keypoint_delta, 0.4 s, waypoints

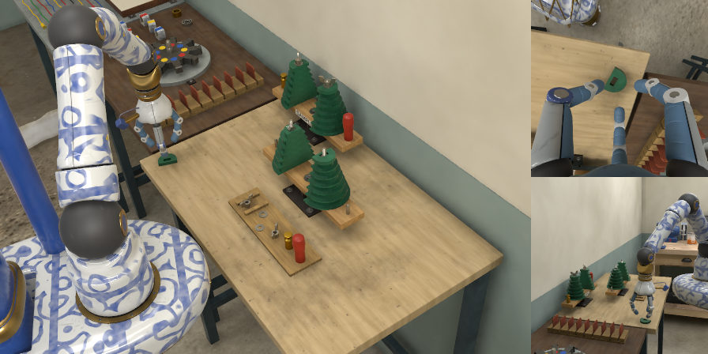R -355 987 1254, 0 100 1, -20 -1 98, 50, tips 0 -33 147, 28 17 147, -28 16 146. Base. Camera 1040, -7 67 74, 100 10 0

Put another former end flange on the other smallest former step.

R503538498501501496498501504t500500500i500500500m500500500 B500500500
